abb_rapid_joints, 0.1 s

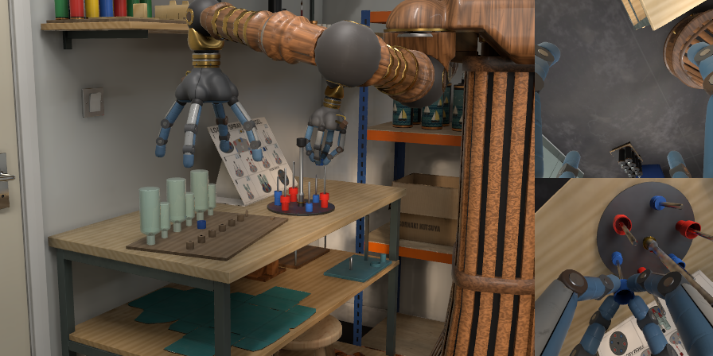R joints 101 100 -99 137 84 -67 44, 446 -485 983, 19 1 -98, 97 -12 19, 22, tips 0 -20 179, 19 0 179, 0 22 179, -21 0 178. L joints 84 96 -75 123 103 -99 130, 503 445 1136, 0 0 -100, 0 -100 0, 195, tips 0 110 179, 110 0 179, 0 -110 179, -110 0 179. Torso joints 309. Base. Camera -25 1847 1357, 27 -95 -18, -96 -27 0
T_ROB_R: MoveAbsJ [100.9,99.9,-99.2,136.6,83.8,-67.4,43.8], vmax, fine, tool0;
T_ROB_R: g_MoveTo 21.8;
T_ROB_R: Set_thumb [0.0,-19.9,178.8];
T_ROB_R: Set_index [19.4,-0.2,179.2];
T_ROB_R: Set_middle [0.1,21.5,178.7];
T_ROB_R: Set_ring [-21.3,-0.2,178.4];
T_ROB_L: MoveAbsJ [84.2,96.3,-75.2,122.7,103.4,-98.9,130.3], vmax, fine, tool0;
T_ROB_L: g_MoveTo 195.4;
T_ROB_L: Set_thumb [0.0,109.7,178.8];
T_ROB_L: Set_index [109.8,0.0,178.8];
T_ROB_L: Set_middle [0.0,-109.7,178.9];
T_ROB_L: Set_ring [-109.8,0.0,178.8];
Set_torso [309.3];
Set_base [0.0,0.0,0.0];

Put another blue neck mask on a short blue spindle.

T_ROB_R: MoveAbsJ [100.5,98.1,-101.9,136.8,76.8,-66.2,47.4], vmax, fine, tool0;
T_ROB_R: g_MoveTo 6.9;
T_ROB_R: Set_thumb [0.0,-9.3,173.5];
T_ROB_R: Set_index [3.4,-1.3,170.3];
T_ROB_R: Set_middle [0.1,7.5,171.7];
T_ROB_R: Set_ring [-6.3,-0.1,170.5];
T_ROB_L: MoveAbsJ [84.3,96.4,-75.1,122.7,103.5,-99.0,130.3], vmax, fine, tool0;
Set_torso [308.1];
